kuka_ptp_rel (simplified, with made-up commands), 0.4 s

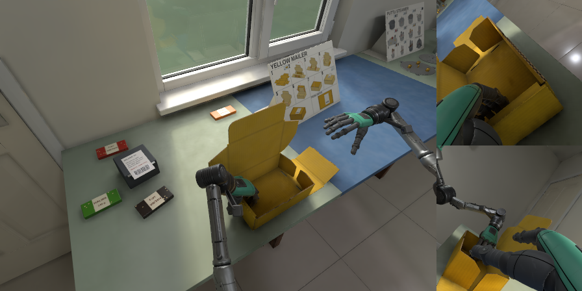R joints 55 36 -4 55 114 -104 -81, 562 -285 134, 5 71 -70, 5 70 71, 59, tips 73 49 110, 23 118 118, 4 128 119, -15 131 110, -37 117 93. L joints 56 14 -25 76 61 -97 -62, 572 89 20, 1 6 -100, 2 100 6, 64, tips 15 -7 125, 21 -86 125, 4 -86 125, -13 -87 122, -27 -89 109. Torso joints 167. Base. Camera 265 330 679, 63 -33 -70, -48 -88 -2

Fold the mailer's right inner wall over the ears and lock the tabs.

R: GRIP(96.0)
R: SET_thumb({thumb_x -31.2, thumb_y -21.9, thumb_z -2.2})
R: SET_index({index_x -1.0, index_y -1.8, index_z 0.4})
R: SET_middle({middle_x 0.0, middle_y -8.9, middle_z 2.9})
R: SET_ring({ring_x 0.7, ring_y -12.9, ring_z 5.0})
R: SET_little({little_x 4.1, little_y -7.7, little_z 4.4})
L: GRIP(68.7)
